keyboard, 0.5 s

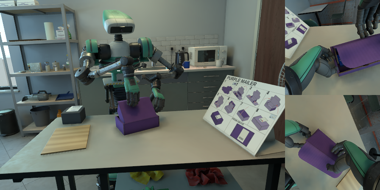R -73 296 1024, -23 89 40, 43 46 -77, 48, tips 16 18 124, 21 81 125, 4 83 125, -12 78 121, -27 80 109. L 39 379 1088, -40 90 -20, -50 -3 87, 27, tips 16 -27 123, 23 -69 125, 4 -70 125, -12 -70 121, -27 -72 109. Base. Camera 456, -1 25 97, 100 5 0

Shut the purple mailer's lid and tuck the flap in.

R> s1 i1 x25 thumb 0 12 -2 index 0 -9 -1 middle 0 -8 -1 ring 0 -5 0 little 0 -4 0 L> d1 r18 s5 k2 x2 thumb 0 -3 0 index -1 1 0
